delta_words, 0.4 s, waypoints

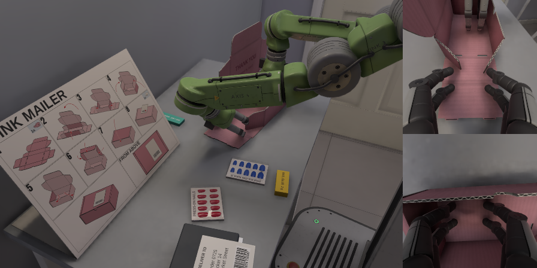R 234 595 991, 0 100 0, -62 0 -79, 49, tips 19 -33 147, 18 33 146, -18 33 146, -18 -33 146. L 91 580 825, 44 70 56, 79 0 -61, 60, tips 18 38 147, 18 -38 146, -18 -38 146, -18 38 146. Base. Camera 612, 0 60 80, 100 0 0

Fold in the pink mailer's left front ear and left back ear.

R right 2 down 11 tipaway 0 open 1t500500500i500500500m500501500r500500500 L right 0 open 1t500500500i500500500m500499500r500500500 B500500500
